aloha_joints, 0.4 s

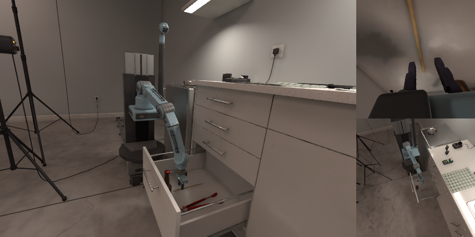R joints -8 102 10 59 -31 26 -67, 582 128 36, -1 0 -100, 100 0 -1, 36. Torso joints 309. Camera 1413 -293 738, -88 40 -25, 41 91 5
[-0.148, 1.772, 0.166, 1.023, -0.546, 0.448, -1.164, 0.50, 0.309]

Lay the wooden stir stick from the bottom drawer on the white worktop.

[-0.147, 1.786, 0.168, 1.004, -0.547, 0.449, -1.167, 0.50, 0.309]
